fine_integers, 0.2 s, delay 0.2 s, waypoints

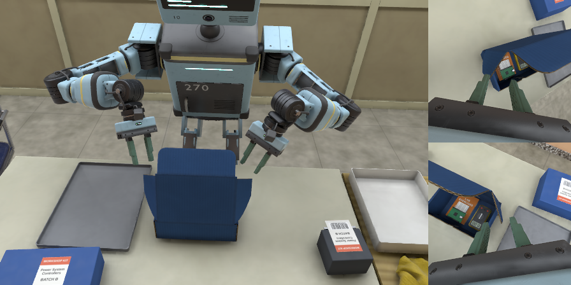R 538 -175 246, 53 23 -82, 61 -77 18, 40. L 542 149 246, 23 -42 -88, -53 -81 25, 40. Base. Camera 1314 71 934, -78 -3 -62, -5 100 1
53825,-17498,24605,-27756,-10489,-9378,3987,54196,14902,24643,26424,-7083,4857,3988,0,0,0

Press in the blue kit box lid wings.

53818,-17504,24571,-27765,-10484,-9375,3987,53997,15092,24538,27182,-9070,6959,3988,-21,25,2
